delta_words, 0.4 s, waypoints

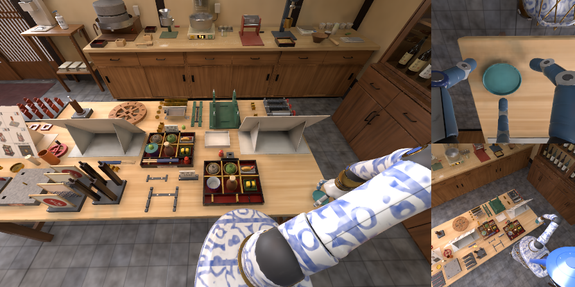R 516 788 306, 0 100 0, -87 0 49, 92, tips 0 -54 147, 47 27 147, -47 27 147. Base. Camera 825, 0 77 63, 100 0 0

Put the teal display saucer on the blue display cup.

R right 3 down 18 away 16 tipnear 1 open 1t500500500i500500500m500500500
